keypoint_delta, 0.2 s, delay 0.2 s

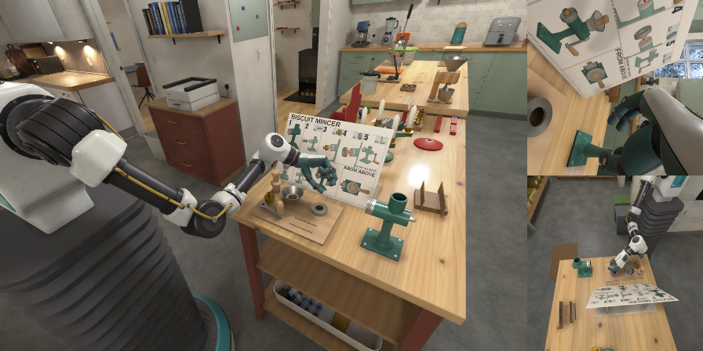R 171 490 634, 46 69 -56, 81 -7 58, 36, tips 15 22 124, 24 73 125, 6 72 125, -10 40 66, -22 40 59. Base. Camera 1492, -4 56 83, 100 8 0

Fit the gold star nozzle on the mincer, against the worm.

R450478511454542541470540533t500498501i500500501m500501501r500500500l500500500 B500500500
